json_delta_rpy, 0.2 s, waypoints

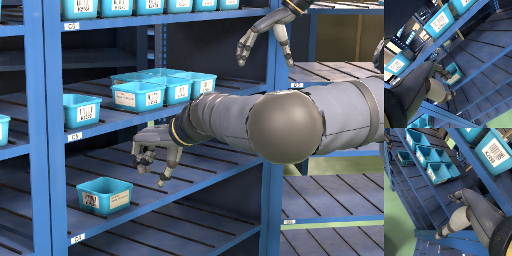R 369 -350 1055, 0 0 -100, 100 0 0, 96, tips 15 -12 123, 21 106 124, 4 106 125, -13 107 122, -28 104 102. L 572 42 880, 26 -19 -95, -77 56 -33, 33, tips 15 -23 125, 23 -71 126, 7 -71 125, -10 -40 66, -21 -39 59. Camera 341 1218 1263, 13 -96 -24, -99 -13 2

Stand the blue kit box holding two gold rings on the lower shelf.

{"right": {"position": {"x": -0.1, "y": -0.4, "z": -0.1}}, "left": {"position": {"x": -6.1, "y": -15.0, "z": 42.9}, "rotation": {"roll": 0.0, "pitch": 0.0, "yaw": 1.0}, "grip": 0.35, "thumb": {"thumb_x": 0.1, "thumb_y": 0.7, "thumb_z": 0.2}, "index": {"index_x": 0.0, "index_y": -0.5, "index_z": 0.0}, "middle": {"middle_x": 0.0, "middle_y": -0.5, "middle_z": 0.0}, "ring": {"ring_x": 0.0, "ring_y": 0.0, "ring_z": -0.1}, "little": {"little_x": 0.4, "little_y": 0.0, "little_z": 0.2}}}
